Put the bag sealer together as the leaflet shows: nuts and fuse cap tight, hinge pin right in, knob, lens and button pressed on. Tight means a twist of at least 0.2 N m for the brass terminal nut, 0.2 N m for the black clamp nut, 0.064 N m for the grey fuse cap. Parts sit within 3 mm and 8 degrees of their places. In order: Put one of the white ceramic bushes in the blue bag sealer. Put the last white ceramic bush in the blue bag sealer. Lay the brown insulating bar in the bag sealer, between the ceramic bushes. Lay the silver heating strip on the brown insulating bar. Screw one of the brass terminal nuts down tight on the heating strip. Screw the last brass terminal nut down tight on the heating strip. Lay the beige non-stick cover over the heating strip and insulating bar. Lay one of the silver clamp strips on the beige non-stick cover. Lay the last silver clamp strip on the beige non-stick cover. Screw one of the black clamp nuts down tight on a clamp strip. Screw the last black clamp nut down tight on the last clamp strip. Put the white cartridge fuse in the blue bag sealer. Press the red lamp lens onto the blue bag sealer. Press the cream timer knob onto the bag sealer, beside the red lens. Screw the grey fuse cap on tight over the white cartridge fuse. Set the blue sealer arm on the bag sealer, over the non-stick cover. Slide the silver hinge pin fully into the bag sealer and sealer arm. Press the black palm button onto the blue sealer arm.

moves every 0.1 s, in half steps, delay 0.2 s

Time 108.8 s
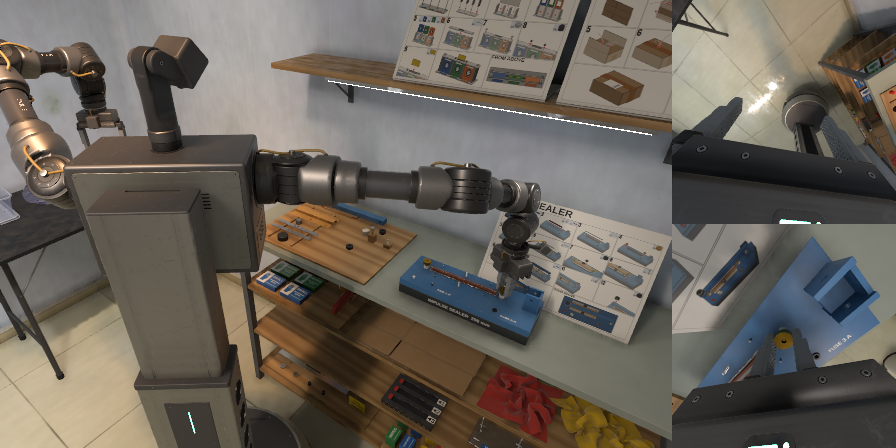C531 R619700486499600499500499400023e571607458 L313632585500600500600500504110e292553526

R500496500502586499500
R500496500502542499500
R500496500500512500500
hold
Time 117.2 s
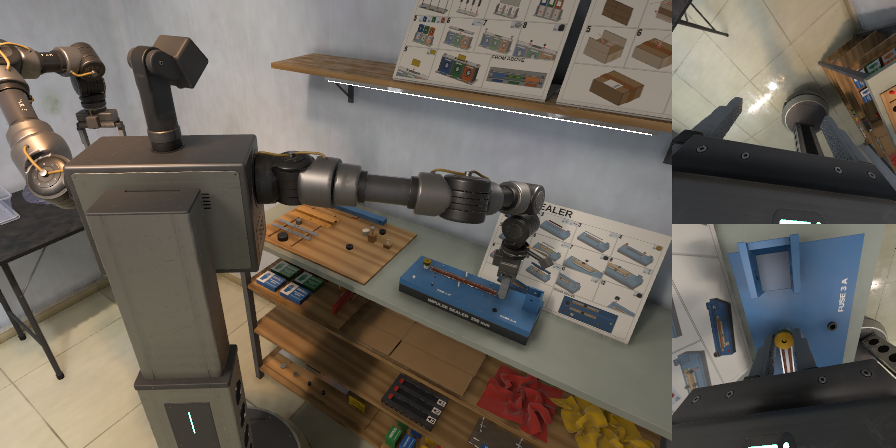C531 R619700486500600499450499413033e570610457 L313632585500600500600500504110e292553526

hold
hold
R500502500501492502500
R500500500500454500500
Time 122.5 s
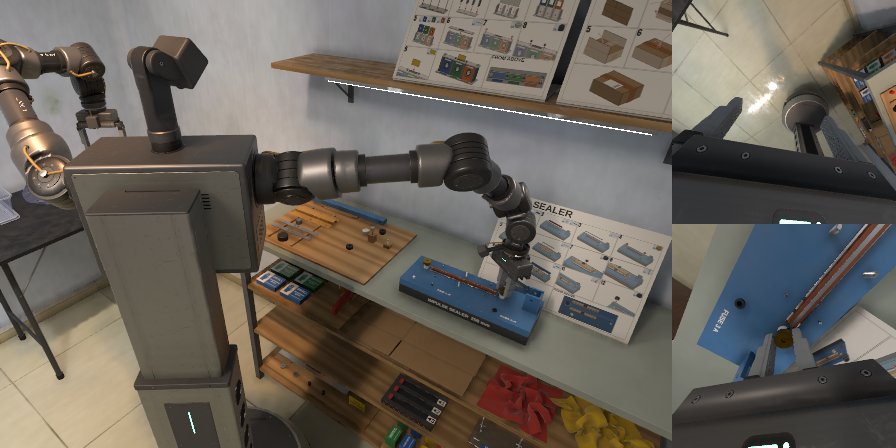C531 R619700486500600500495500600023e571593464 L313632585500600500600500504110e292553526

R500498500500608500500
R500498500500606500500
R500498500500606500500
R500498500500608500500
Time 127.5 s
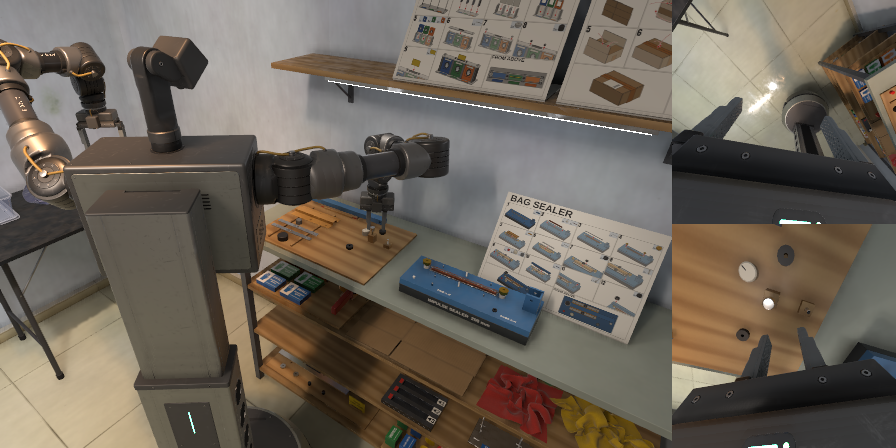C531 R529697570500600500600500500038e560609520 L313632585500600500600500504110e292553526

R427506569500462500500e439492581
R426508568501462502500
R425510569501462502500
R425510569500462500500
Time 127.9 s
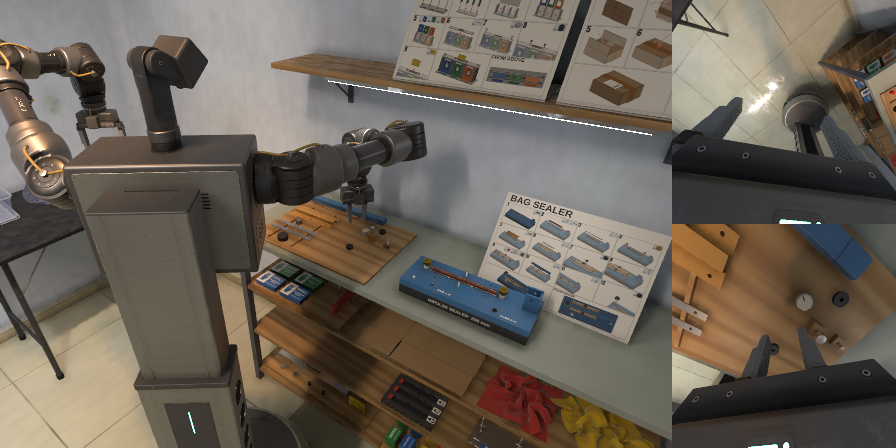C531 R515698584500600500597500525038e547606538 L313632585500600500600500504110e292553526

R426508570502462499500
R426510570502462499500
R425510569500462500500
R425510569500464500500
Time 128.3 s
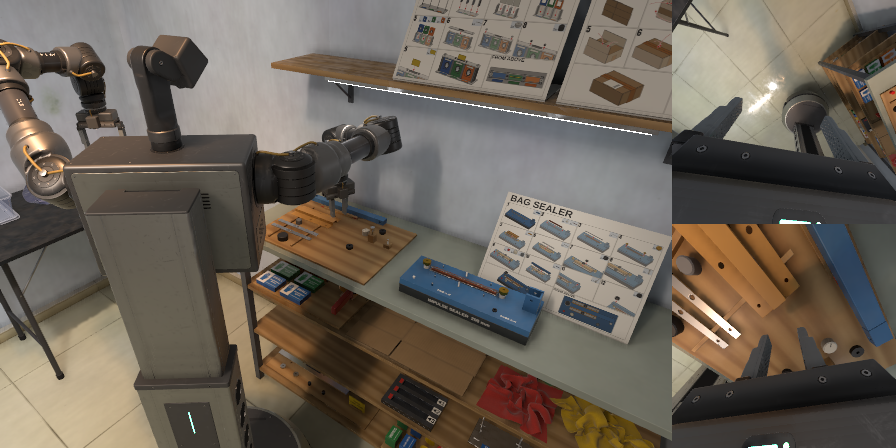C531 R499700599500600500586500551038e530608553 L313632585500600500600500504110e292553526

R426510568502464499500
R432510562503466501500
R441510554503470501500
R458506542502478499500
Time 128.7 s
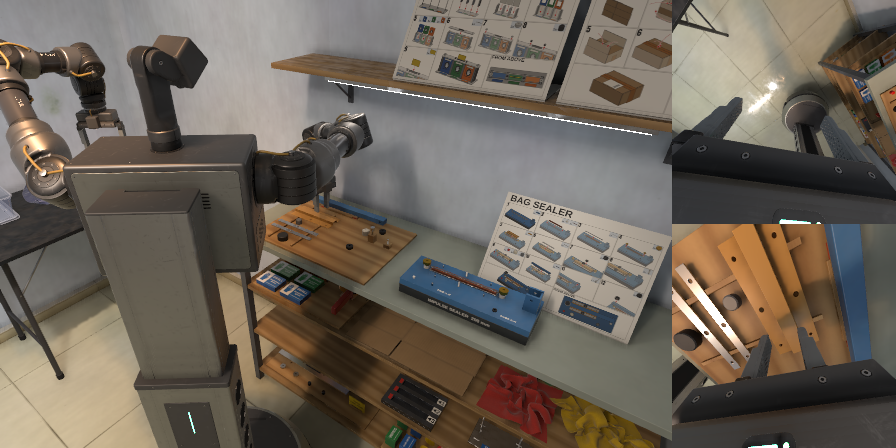C531 R484703613500600500569500572038e509610563 L313632585500600500600500504110e292553526

R473504525500486500500
R485502514500492500500
hold
hold
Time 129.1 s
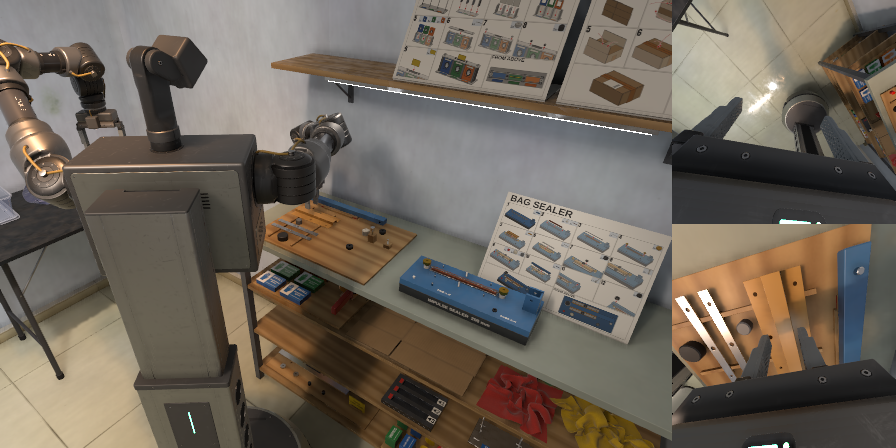C531 R476704620500600500559500581038e497611567 L313632585500600500600500504110e292553526

hold
hold
hold
hold
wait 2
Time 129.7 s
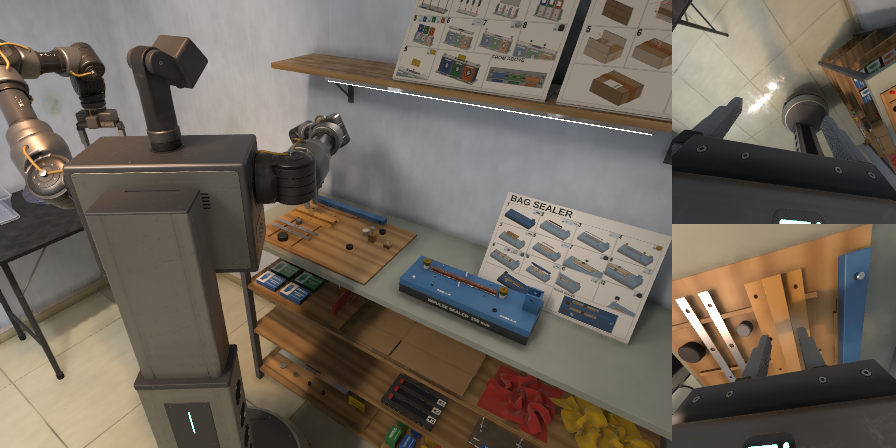C531 R477704620500600500559500581038e497611567 L313632585500600500600500504110e292553526

hold
hold
hold
R503500501
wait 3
R500510500
R500522500
R500532500
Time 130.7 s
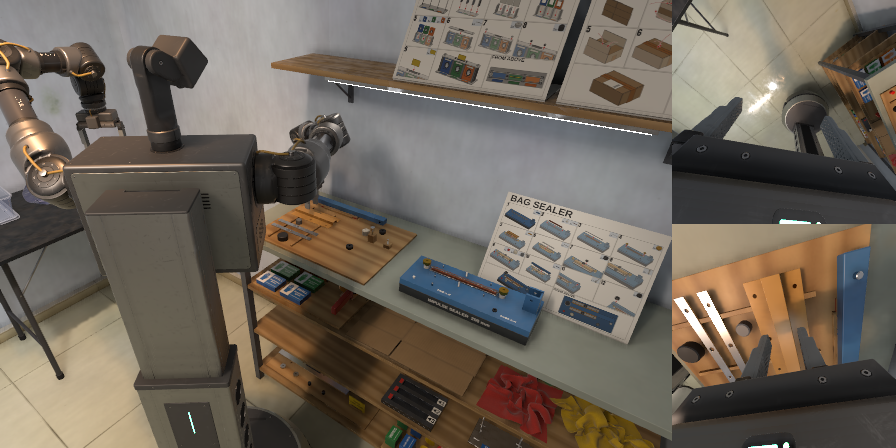C531 R477704620500600500559500581038e497612567 L313632585500600500600500504110e292553526

R500538500
R502532499
R502520499
R500508500
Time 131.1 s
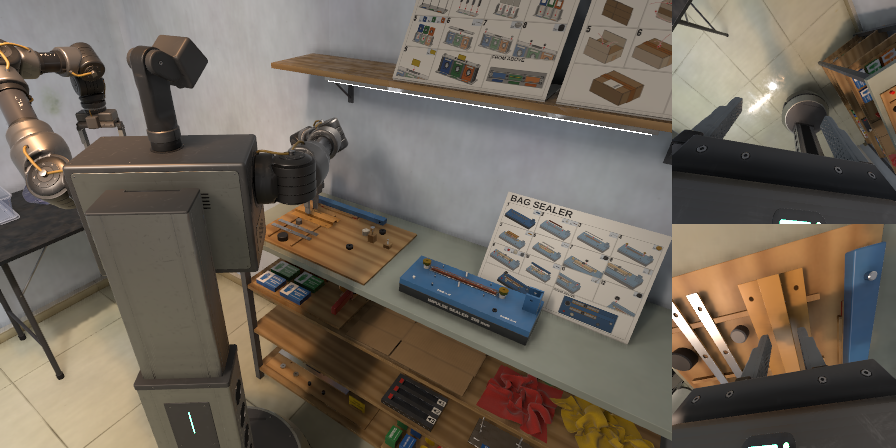C531 R477711620500600500559500581038e495617567 L313632585500600500600500504110e292553526

hold
hold
R500500500500500500483
hold
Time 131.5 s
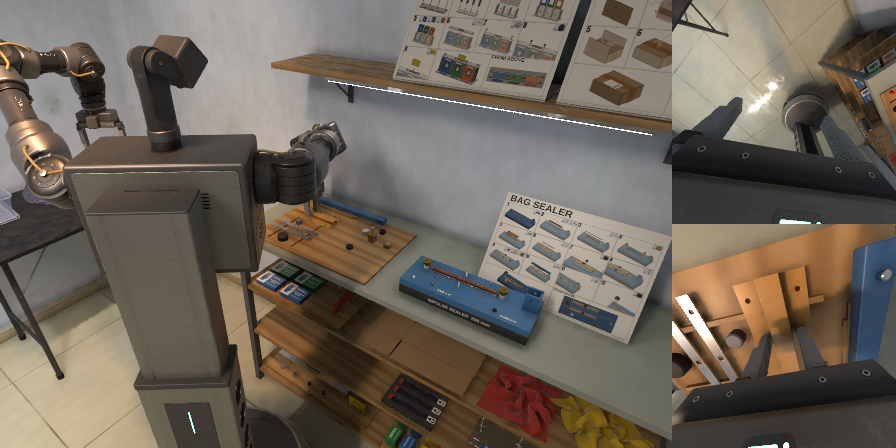C531 R477713620500600500559500581038e494618567 L313632585500600500600500504110e292553526

hold
hold
hold
hold
R500500500500500500495
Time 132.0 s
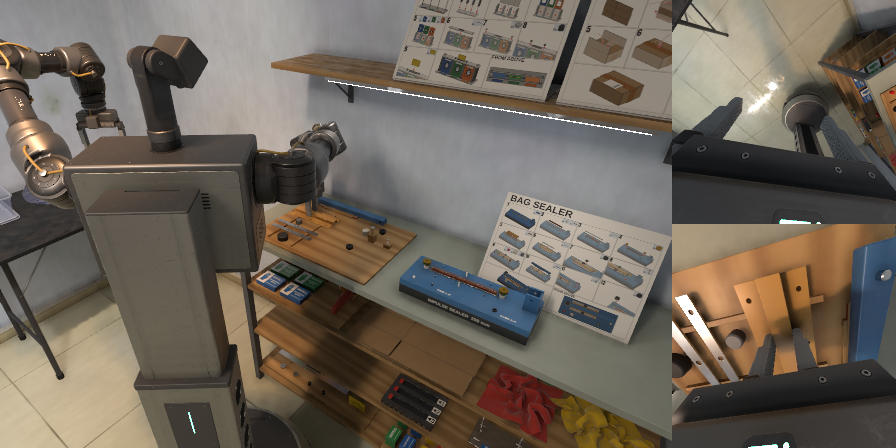C531 R477713620500600500559500581025e494618567 L313632585500600500600500504110e292553526

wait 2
R502484496e512480500
R508468490
R528458474
R550456451
R567458434
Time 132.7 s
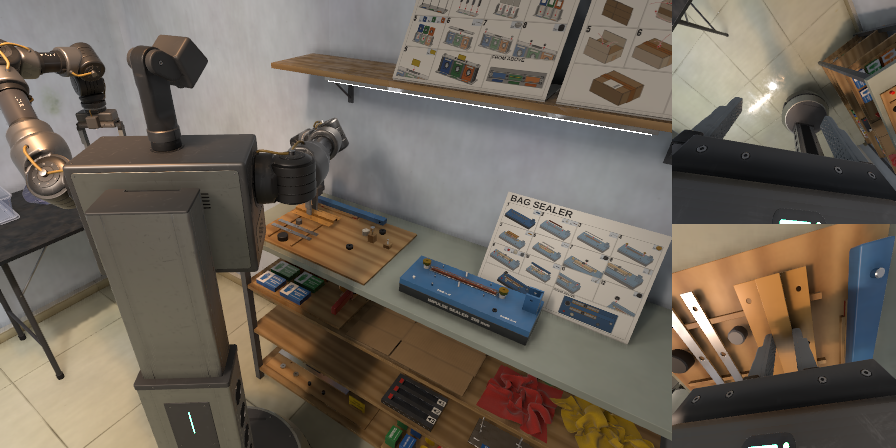C531 R478709619500600500559500581025e501613566 L313632585500600500600500504110e292553526

R575466427
R578470425
R576472424e598474441
R576474421e590476436
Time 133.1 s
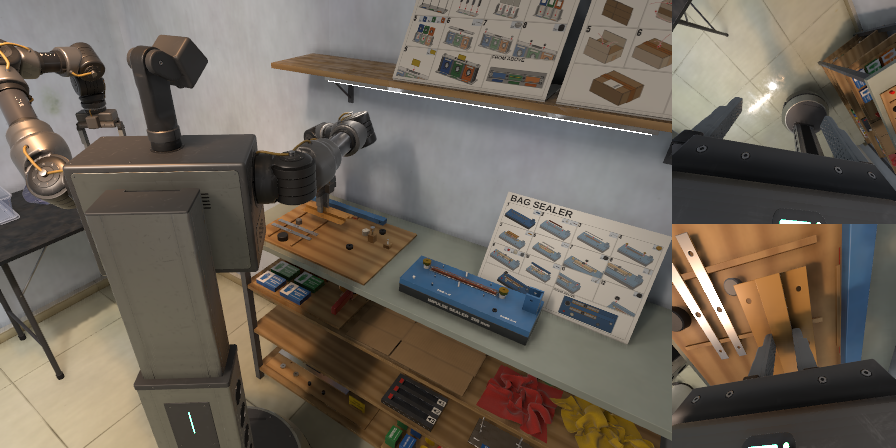C531 R495700603500600501559499581025e525606556 L313632585500600500600500504110e292553526

R577480423e585484432
R579486422e584486426
R579492422
R579492422
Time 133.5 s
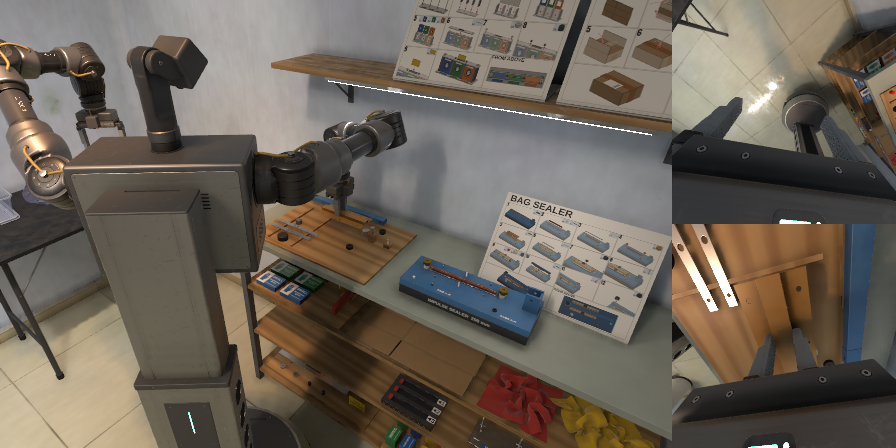C531 R509696588500600501559499581025e544602541 L313632585500600500600500504110e292553526

R579494422
R579494422
R577494423
R579494422
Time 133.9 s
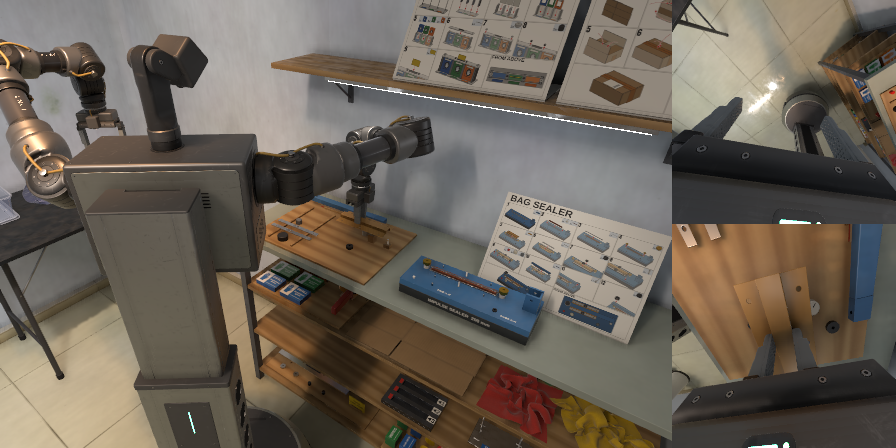C531 R526695571500600500559500581025e559602522 L313632585500600500600500504110e292553526

R578494420
R578494420
R579496422
R579498422
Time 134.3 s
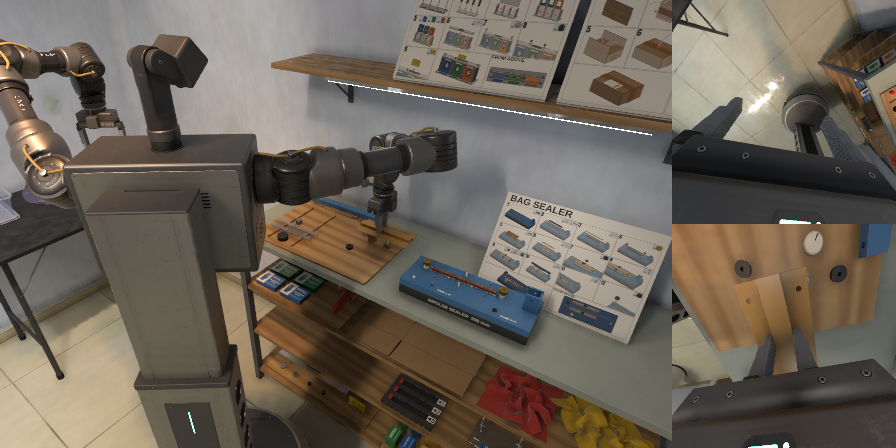C531 R543693554500600500559500581025e568604500 L313632585500600500600500504110e292553526

R579500422
R577500423
R577500423
R578500420
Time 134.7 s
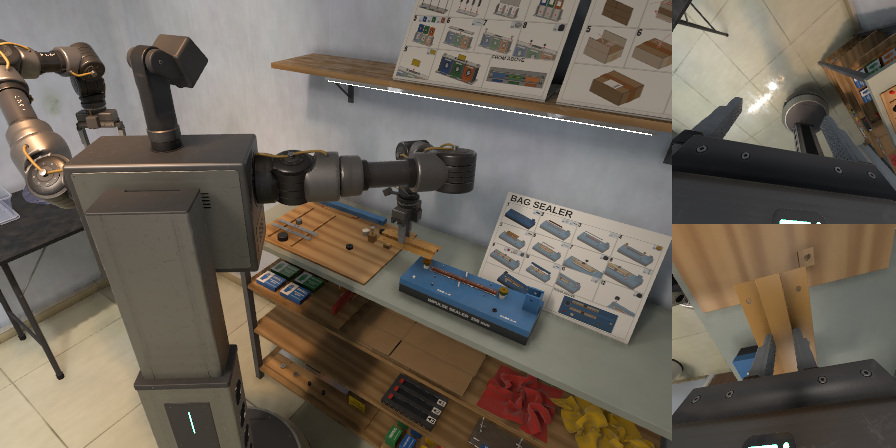C531 R560693538500600500559500581025e572608479 L313632585500600500600500504110e292553526

R579500422e497496422
R577502423e494478431
R574504425e494464443
R564508436e492464460
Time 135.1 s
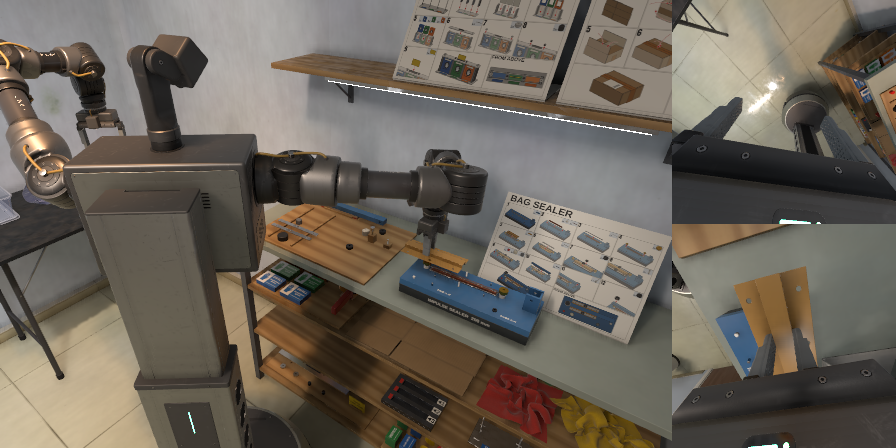C531 R577693521499600500559500581025e571608462 L313632584500600500600500504110e292553526

R553514449e495474477
R536514467
R520512483
hold
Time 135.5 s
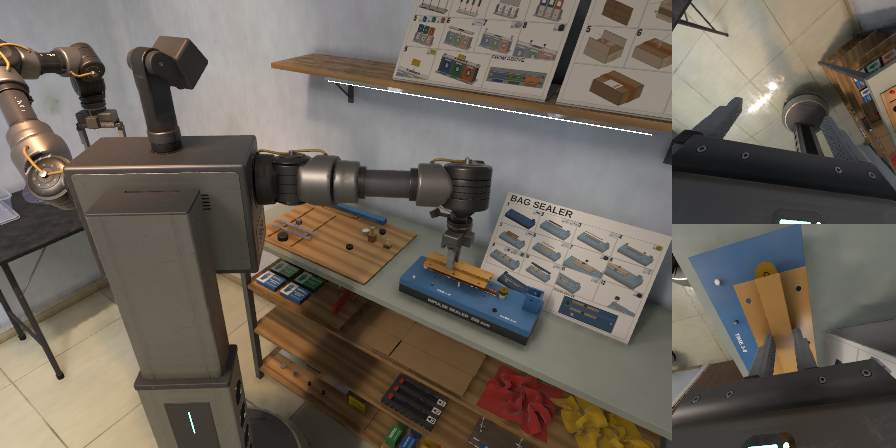C531 R590695508500600500559500581025e570602456 L313632584500600500600500504110e292553526

R501502497
hold
hold
R500498500
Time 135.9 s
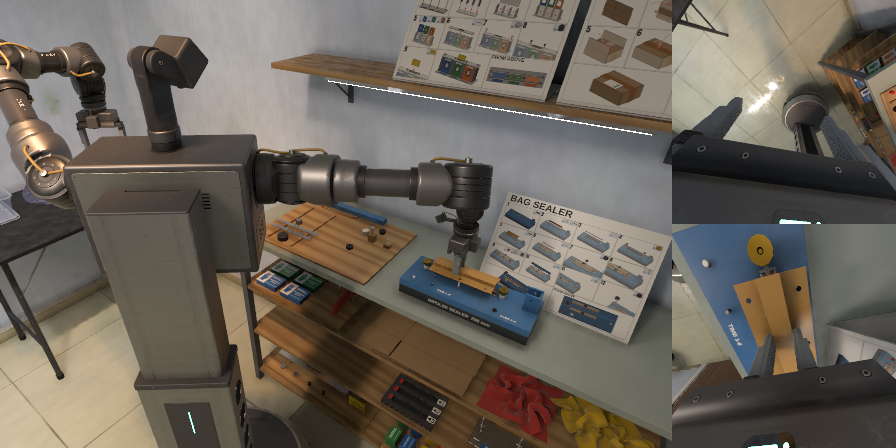C531 R592697506500600500559500581025e570602456 L313632585500600500600500504110e292553526

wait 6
R498500501
hold
R497498499
hold
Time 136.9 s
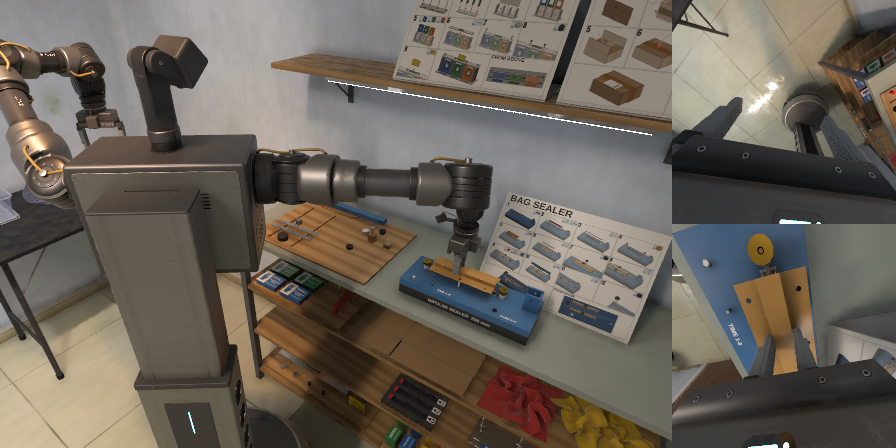C531 R592697506500600500559500581025e570602456 L313632585500600500600500504110e292553526

hold
R500504500
R499508498
R499512498
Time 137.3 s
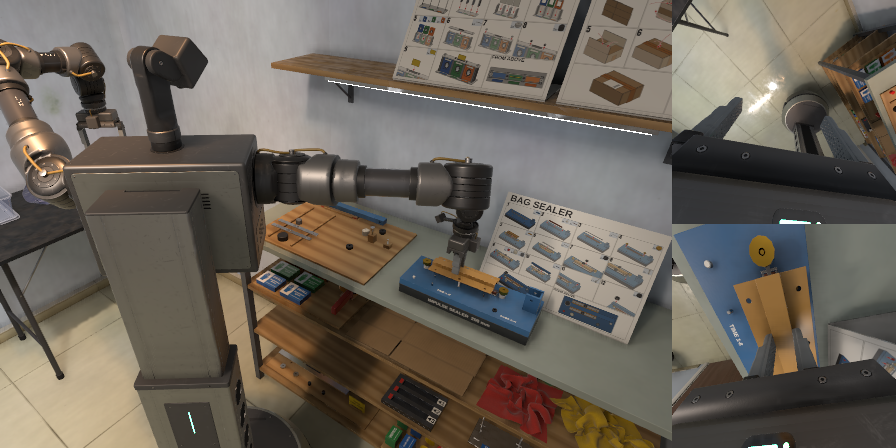C531 R591697506500600500559500581025e570602456 L313632585500600500600500504110e292553526

R499512498
R500514500
R500516500
R500518500
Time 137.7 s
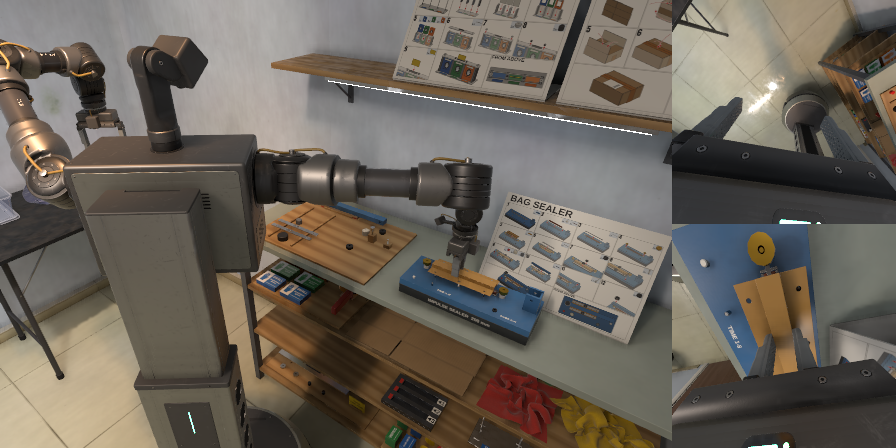C531 R591699506500600500559500581025e570602456 L313632585500600500600500504110e292553526

R500516500
R500510500
hold
hold
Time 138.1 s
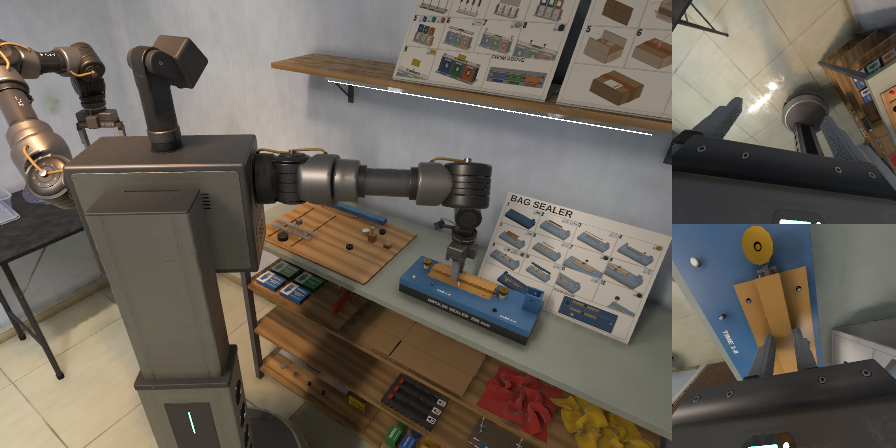C531 R591703506500600500559500581025e571603458 L313632585500600500600500504110e292553526

R500500500500500500510
R500500500500500500507
hold
hold
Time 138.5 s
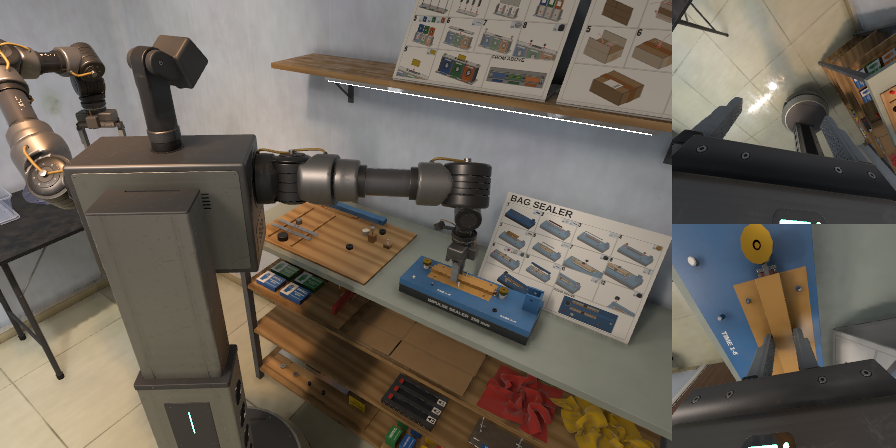C531 R591703506500600500559500580032e571603458 L313632585500600500600500504110e292553526

R497496499
R496484500
R491470505
R466464521
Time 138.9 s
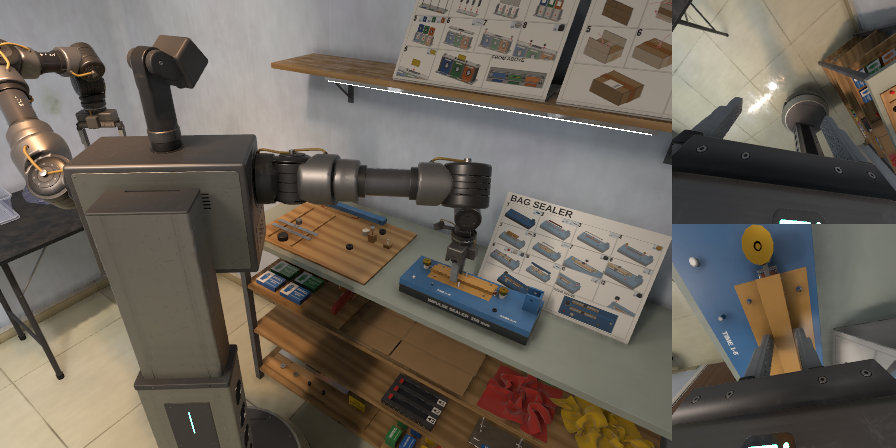C531 R591702506500600500559500581032e571603457 L313632585500600500600500504110e292553526

R438464540
R417474552500500500500
R410486556
R405494560
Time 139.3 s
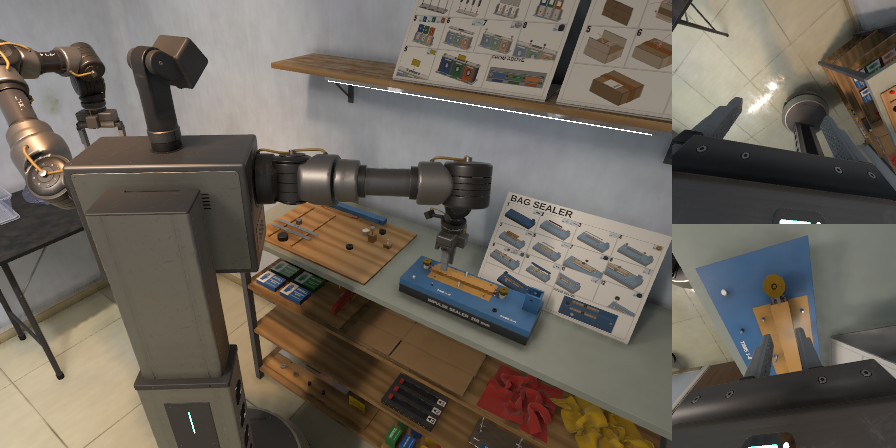C531 R577695515501600500559499580032e571602459 L313632584500600500600500504110e292553526

R406500561
R405504560
R405506560
R407508558
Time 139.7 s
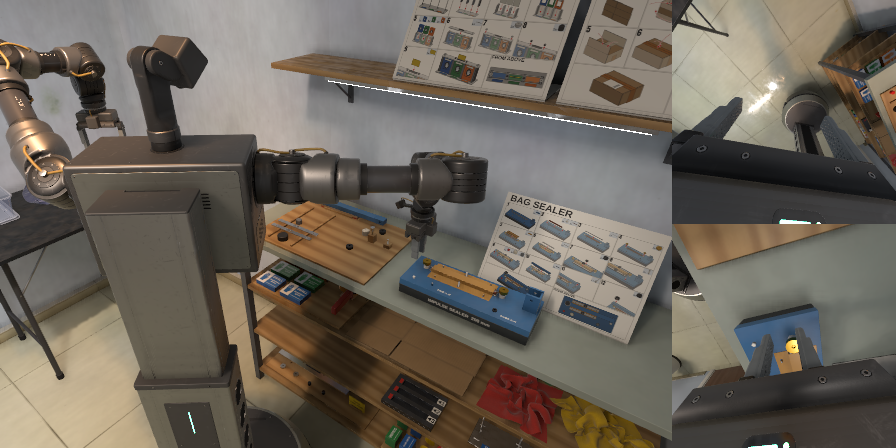C531 R559695527501600500559499580032e572605472 L313632584500600500600500504110e292553526

R405508560501500502497
R407508558
R407508558
R407508558e470518609
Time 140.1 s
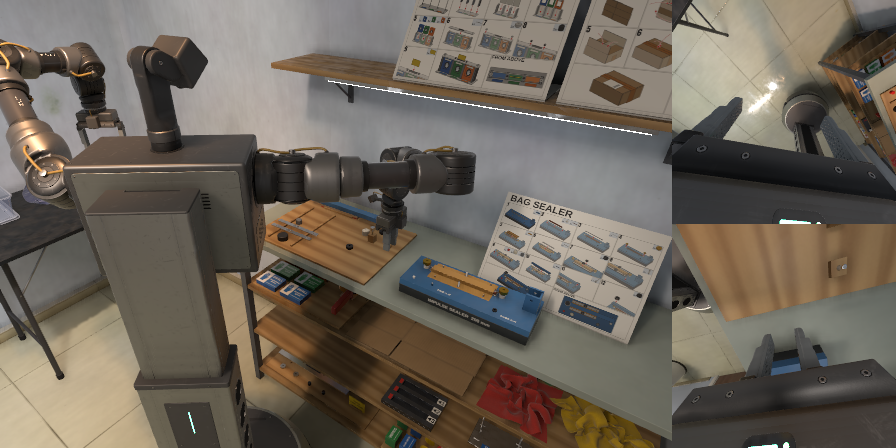C531 R539696539500600501560499580029e570609492 L313632585500600500600500504110e292553526

R405508560e460508615
R405506560e453490615
R405506560e442478617
R407506558e434474612
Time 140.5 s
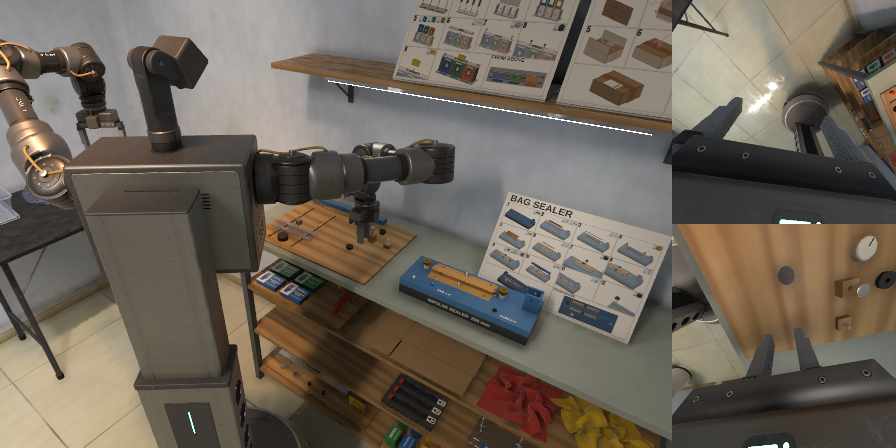C531 R516698554500600500560500580029e562611516 L313632585500600500600500504110e292553526

R407508558e427480604
R407508558e422492596
R408508560500502500500e419502586
R407510558e419508575
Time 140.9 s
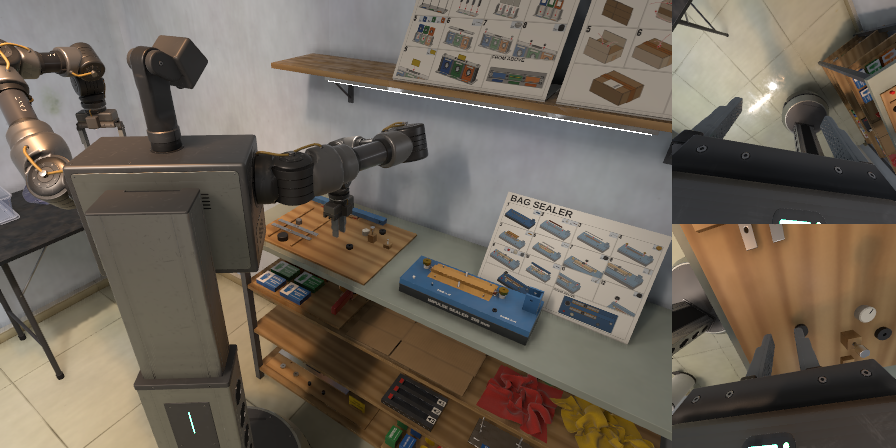C531 R498700565500600500560499580029e547607539 L313632585500600500600500504110e292553526

R407510558e412512572
R407512558e412510563
R407512558e407512558
R407512558e406510550
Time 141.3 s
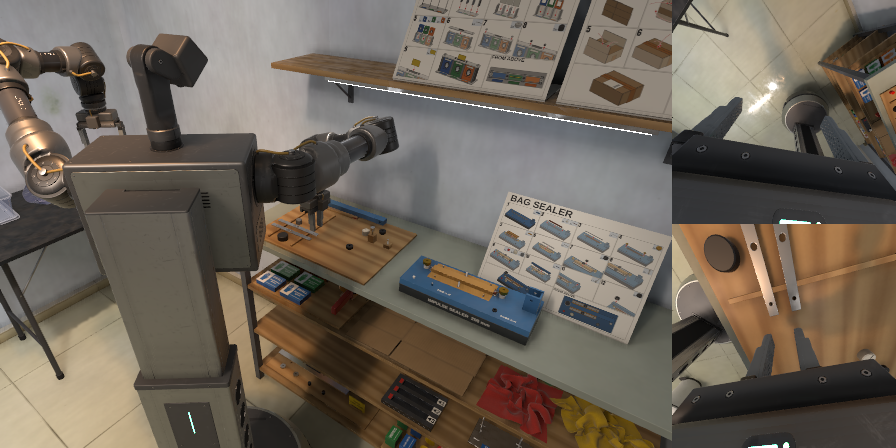C531 R478703578501600500560500580029e528609554 L313632585500600500600500504110e292553526

R410512556
R421510550
R437512538
R456508529
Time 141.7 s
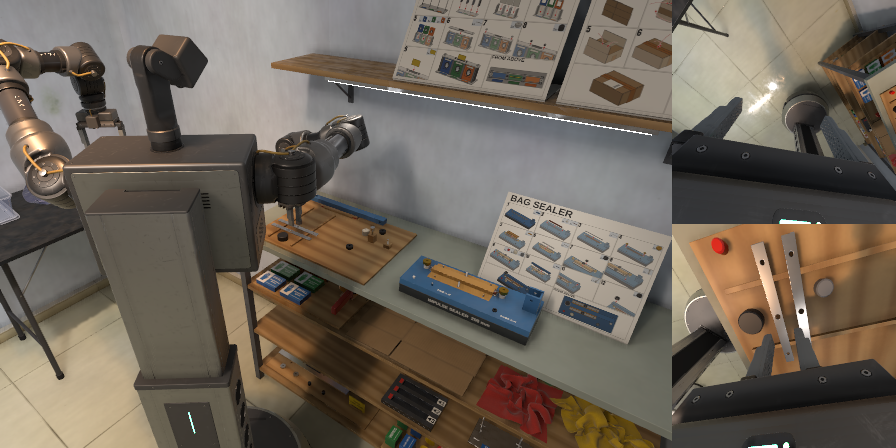C531 R459705590501600500560500580029e508612564 L313632585500600500600500504110e292553526

R474504515
R490502506
hold
hold
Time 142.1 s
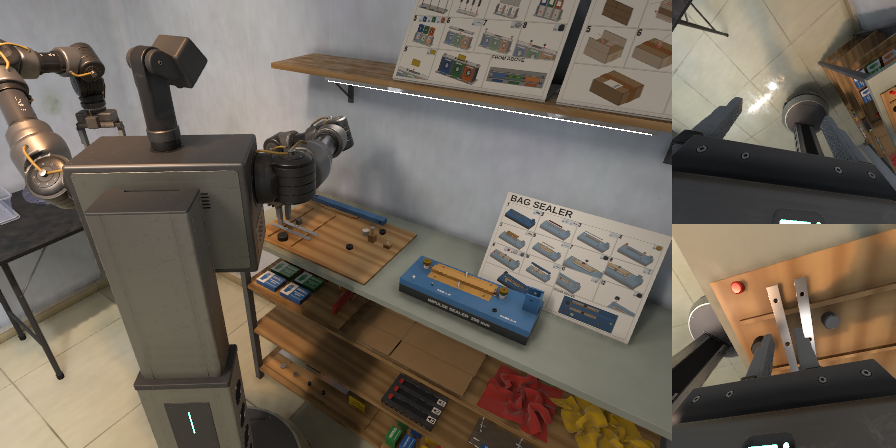C531 R453706594501600500560500580029e500613566 L313632585500600500600500504110e292553526

hold
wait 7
R501500502
hold
hold
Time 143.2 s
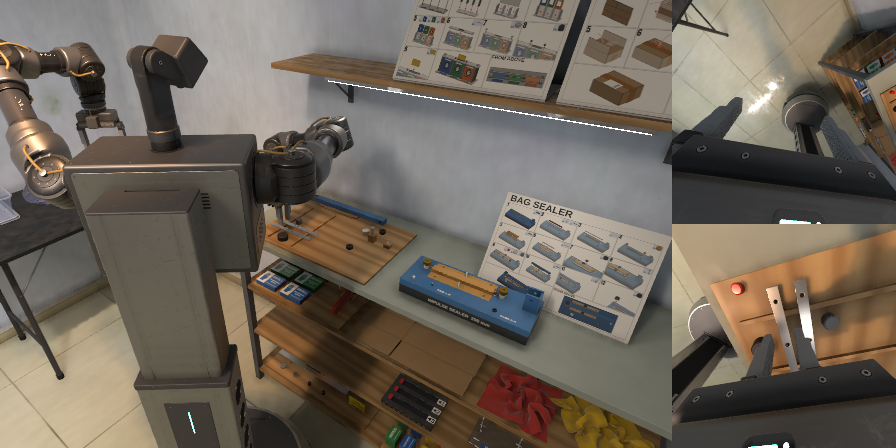C531 R453706594500600500560499580029e500613566 L313632585500600500600500504110e292553526

hold
R499508498
R499518498498498501500
R499528498
R500534500
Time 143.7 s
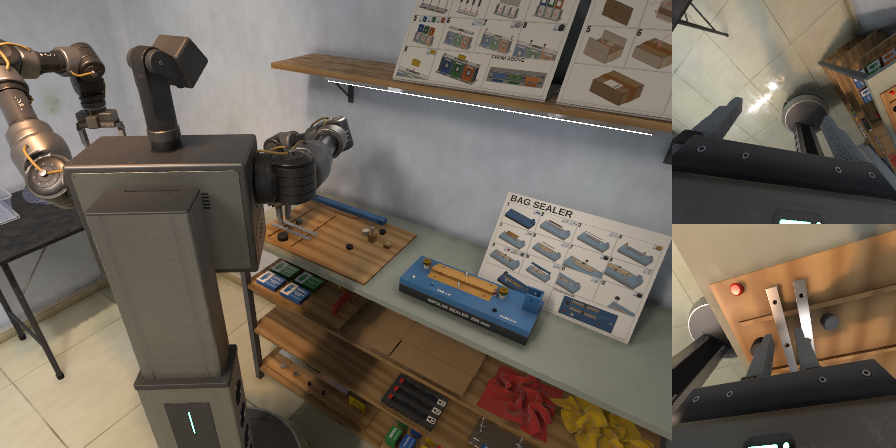C531 R453708594500600500560500580029e500614566 L313632585500600500600500504110e292553526

R500528500
R500518500
R500508500
hold
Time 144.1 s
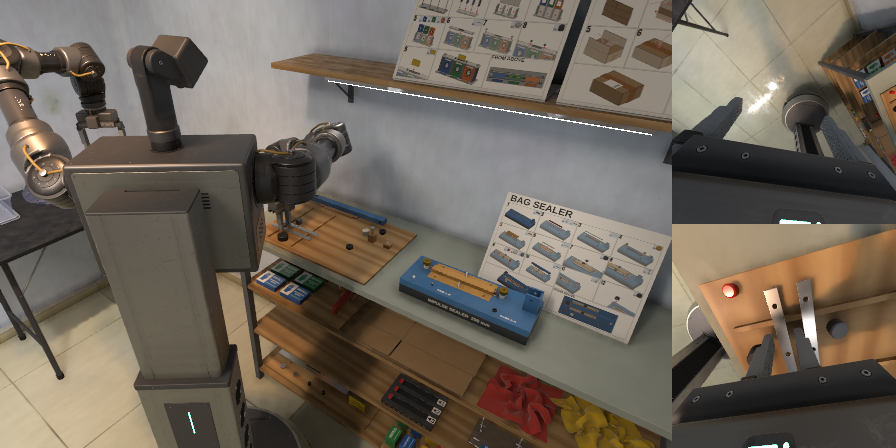C531 R453714594500600499560500580029e499618566 L313632585500600500600500504110e292553526

hold
R500498500500500500481
hold
hold
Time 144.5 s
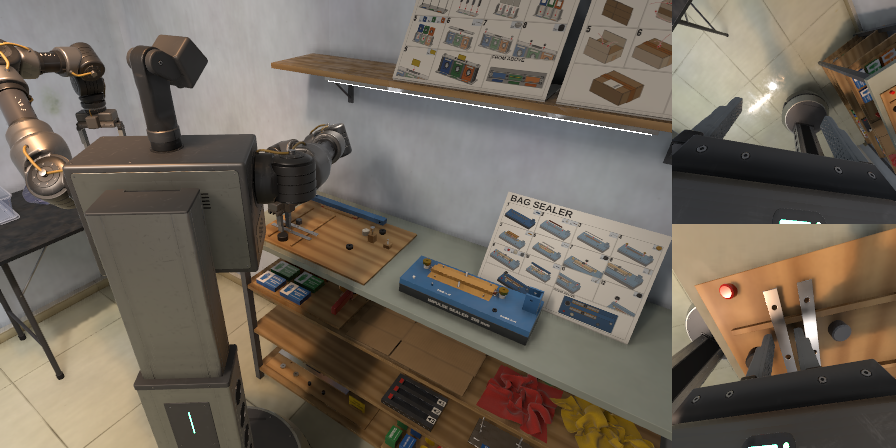C531 R453714594500600500560500580025e499618566 L313632585500600500600500504110e292553526

hold
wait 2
R502486499
R507470496
R533462480e545468489
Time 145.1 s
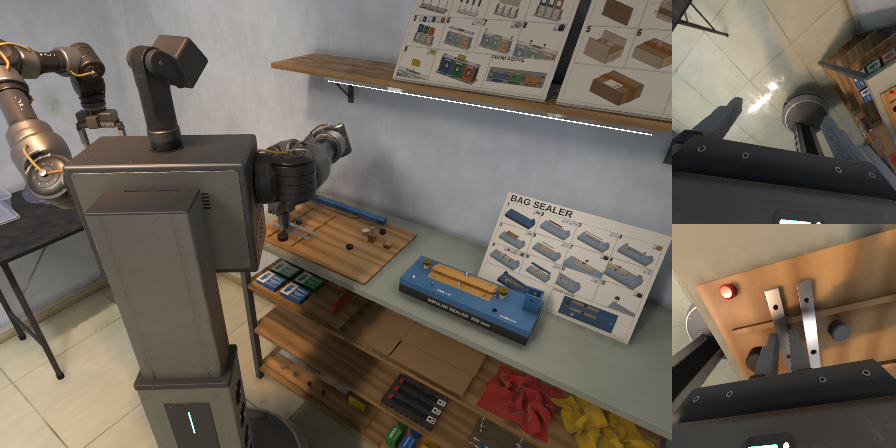C531 R453714594500600499560500580015e499618566 L313632585500600500600500504110e292553526

R564464464e573470482
R585472451e594478469
R595480445e601484458
R596482447e596480454
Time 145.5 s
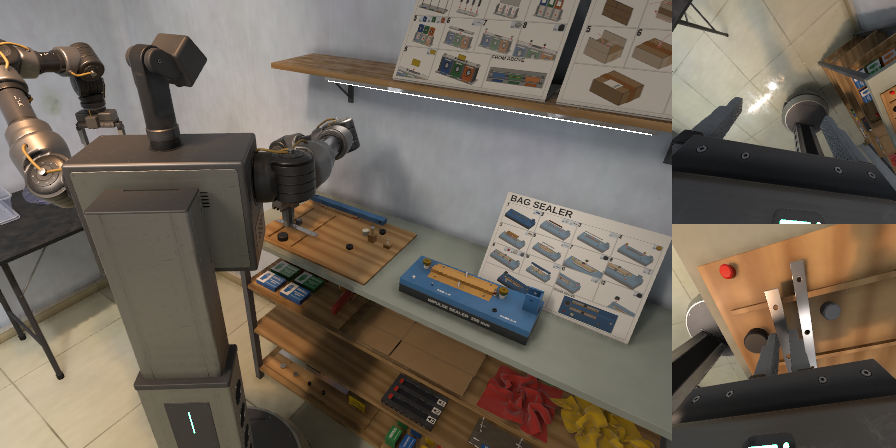C531 R462707589500600500559500580015e513612562 L313632585500600500600500504110e292553526

R596486447
R595486445
R595484445500500500500
R595488445
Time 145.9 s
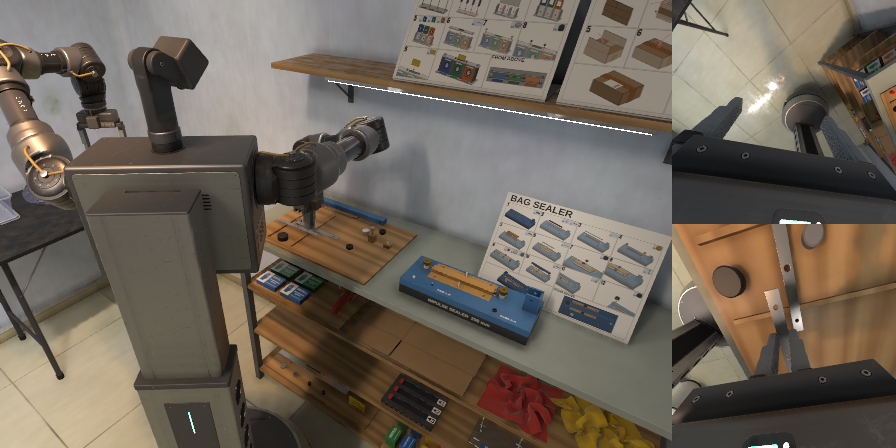C531 R482703578500600500560500580015e534609550 L313632585500600500600500504110e293553526

R597488444
R595486445e574486418
R595484445e570486411
R594486446e565490407
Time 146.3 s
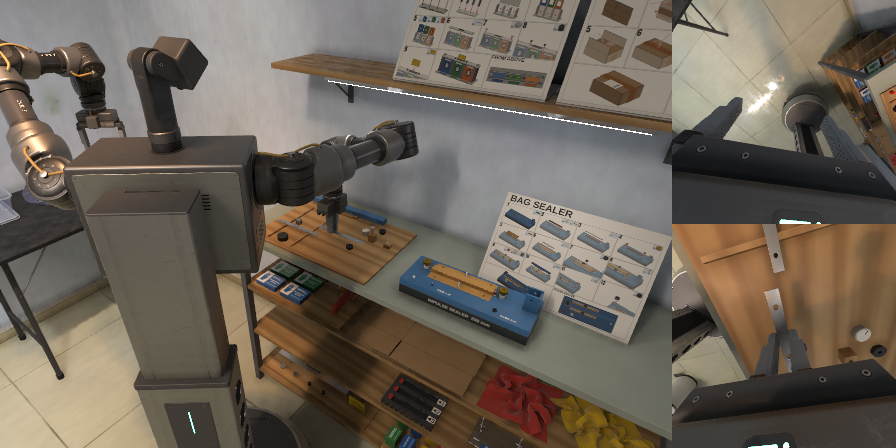C531 R503700565500600500559500580015e552607533 L313632585500600500600500504110e293553526

R595486445
R596486447
R596486447
R596486447
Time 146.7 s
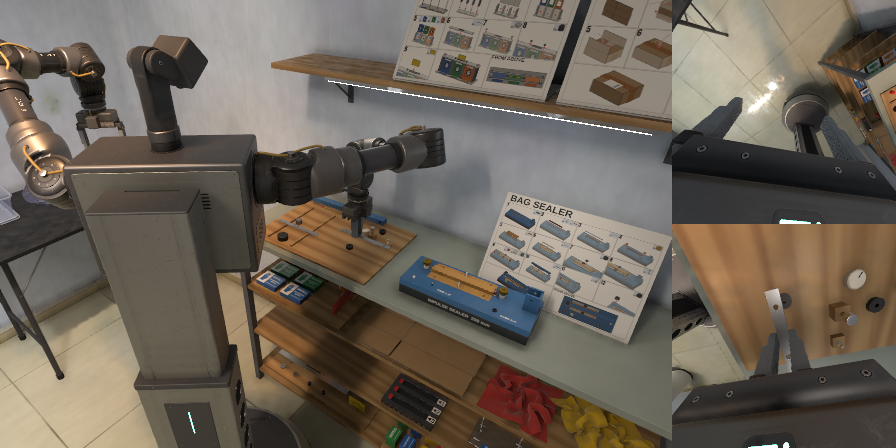C531 R524697554499600500559500580015e565606511 L313632585500600500600500504110e292553526

R595486445
R595490445
R597496444
R598500446
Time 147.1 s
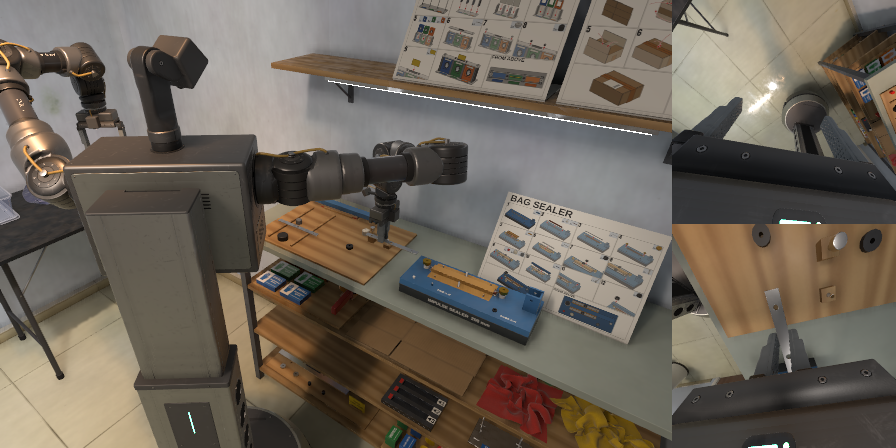C531 R544694542499600500559500580015e571607489 L313632585500600500600500504110e292553526

R596500447
R595500445
R595500445
R595502445e498482450
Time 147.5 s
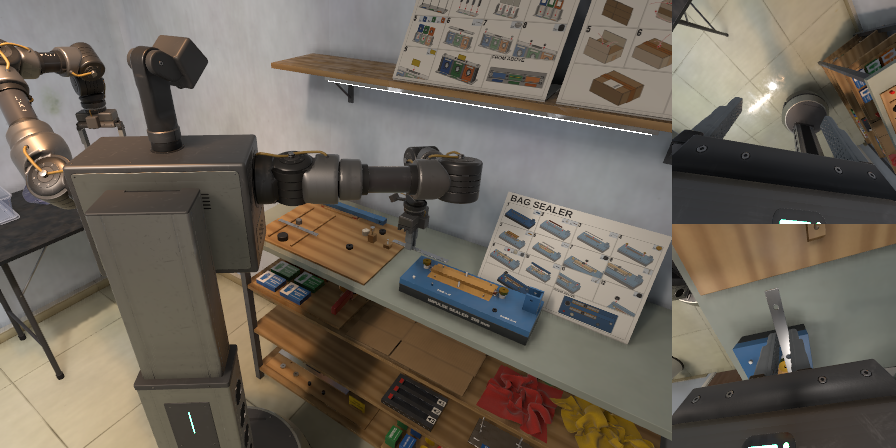C531 R565694530499600500559501580015e572609472 L313632585500600500600500504110e292553526

R593504449e497470464
R581510456e499468479
R565514465501500497500e498480492
R542514477
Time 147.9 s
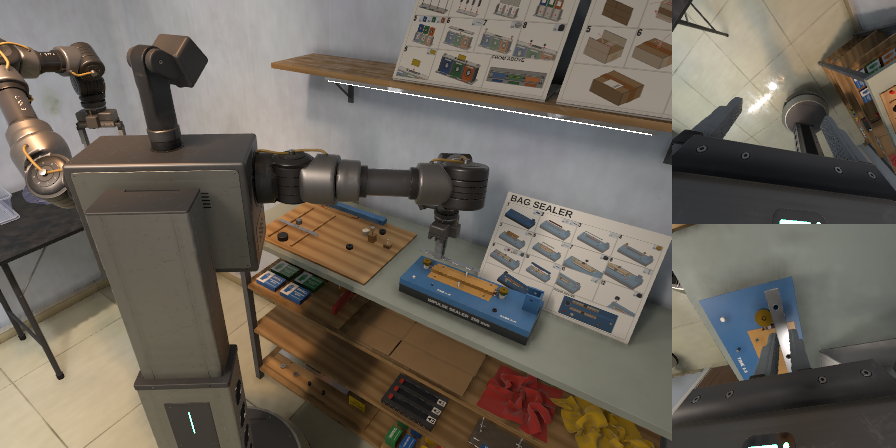C531 R587695518499600500560500580015e572604464 L313632584500600500600500504110e292553526

R522512487
R509508495
hold
R500498500
